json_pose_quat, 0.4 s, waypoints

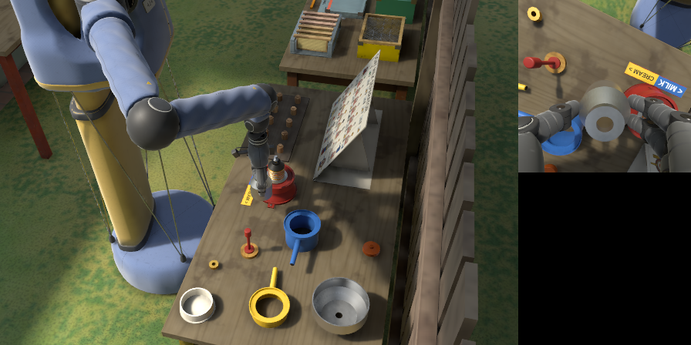R 533 -398 177, 1 0 -100, -17 99 0, 65, tips 0 -46 176, 15 41 178, -15 43 178. Base. Camera 698 -1681 1507, -9 70 -71, 100 9 -4
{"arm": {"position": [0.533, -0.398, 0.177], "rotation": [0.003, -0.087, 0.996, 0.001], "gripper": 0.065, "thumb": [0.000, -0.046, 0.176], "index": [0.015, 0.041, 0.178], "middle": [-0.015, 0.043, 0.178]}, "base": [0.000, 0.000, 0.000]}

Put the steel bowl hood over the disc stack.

{"arm": {"position": [0.558, -0.316, 0.229], "rotation": [-0.001, -0.087, 0.996, 0.001], "gripper": 0.051, "thumb": [0.000, -0.025, 0.172], "index": [0.015, 0.026, 0.175], "middle": [-0.015, 0.026, 0.175]}}
